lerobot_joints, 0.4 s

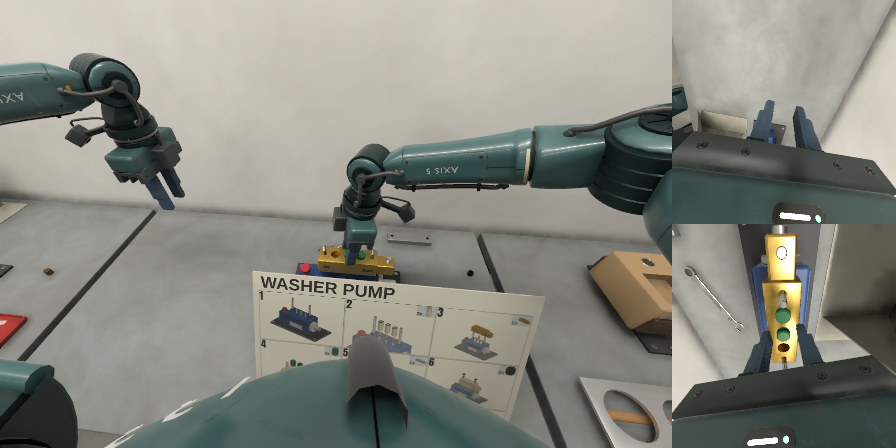R joints 96 11 -111 85 -78 64 -32, 459 19 159, -3 13 -99, -98 -21 0, 34. L joints 120 62 -122 94 -77 84 -62, 468 372 270, 0 1 -100, 100 0 0, 28. Torso joints 480. Base. Head 6 45. Camera 110 9 590, 70 8 -71, 11 -99 0
{"right_j1.pos": 96.2, "right_j2.pos": 11.2, "right_j3.pos": -111.1, "right_j4.pos": 85.3, "right_j5.pos": -77.6, "right_j6.pos": 64.5, "right_j7.pos": -32.1, "right_grip.pos": 31, "left_j1.pos": 119.6, "left_j2.pos": 61.7, "left_j3.pos": -122.0, "left_j4.pos": 94.3, "left_j5.pos": -77.1, "left_j6.pos": 84.0, "left_j7.pos": -62.0, "left_grip.pos": 25, "t1.pos": 479.9, "forward.pos": 0.0, "left.pos": 0.0, "turn_left.pos": 0.0, "pan.pos": 6.2, "tilt.pos": 44.9}

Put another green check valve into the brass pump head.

{"right_j1.pos": 99.5, "right_j2.pos": 12.5, "right_j3.pos": -111.3, "right_j4.pos": 87.4, "right_j5.pos": -75.4, "right_j6.pos": 65.0, "right_j7.pos": -30.1, "right_grip.pos": 31, "left_j1.pos": 119.7, "left_j2.pos": 61.7, "left_j3.pos": -122.0, "left_j4.pos": 94.4, "left_j5.pos": -77.1, "left_j6.pos": 84.1, "left_j7.pos": -61.9, "left_grip.pos": 25, "t1.pos": 479.8, "forward.pos": -0.1, "left.pos": 0.1, "turn_left.pos": 0.0, "pan.pos": 6.2, "tilt.pos": 44.9}
